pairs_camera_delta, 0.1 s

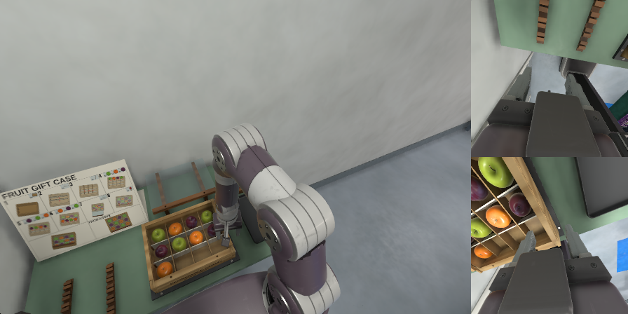R -29 288 803, -1 70 72, 99 -10 11, 61. L -494 470 540, 0 70 72, 92 -29 28, 70. Base. Camera 884, 0 -69 -72

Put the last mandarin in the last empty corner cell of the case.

R: position x=+52 y=-15 z=+17 rotation rx=+0.6 ry=-5.1 rz=-6.2 | L: position x=+0 y=+0 z=+0 rotation rx=-0.1 ry=-0.1 rz=+0.1 | base forward=+0 left=+0 turn_left=+0.0
